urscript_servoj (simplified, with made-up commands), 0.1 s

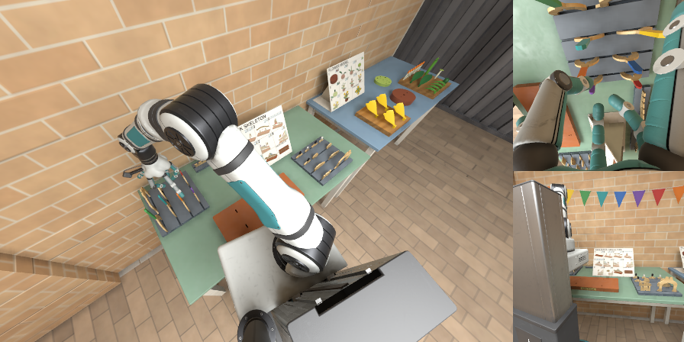R joints -35 38 90 0 52 84, 544 337 229, 0 -1 -100, 66 -75 0, 32, tips 0 -25 147, 111 -36 131, 14 19 146, -14 19 146, -111 -36 131. Torso joints 759. Base. Camera 7 159 913, 51 -23 -83, -41 -91 0
servoj([-0.6090, 0.6607, 1.5752, -0.0060, 0.9126, 1.4612])
rq_move(203)
set_thumb([0.000, -0.025, 0.147])
set_index([0.111, -0.036, 0.131])
set_middle([0.014, 0.019, 0.146])
set_ring([-0.014, 0.019, 0.146])
set_little([-0.111, -0.036, 0.131])
set_torso([0.759])
set_base([0.000, 0.000, 0.0000])

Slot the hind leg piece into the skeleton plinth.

servoj([-0.6654, 0.8023, 1.3279, 0.0011, 1.0131, 1.7232])
rq_move(201)
set_thumb([0.000, -0.026, 0.147])
set_index([0.113, -0.037, 0.129])
set_middle([0.015, 0.020, 0.146])
set_ring([-0.015, 0.020, 0.146])
set_little([-0.113, -0.037, 0.129])
set_base([0.000, 0.000, 0.0001])
